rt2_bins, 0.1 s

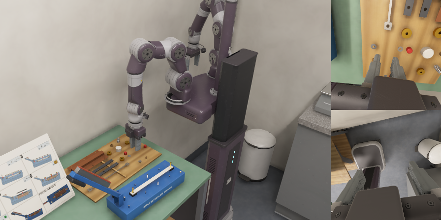R 303 -279 252, 0 0 -100, 0 -100 0, 94. L 131 412 90, -1 0 -100, 100 -6 -1, 24. Base. Camera -810 1409 1127, 52 -68 -51, -77 -63 5

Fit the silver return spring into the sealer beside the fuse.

0 128 128 128 128 128 128 0 146 123 127 128 129 128 189 128 128 128
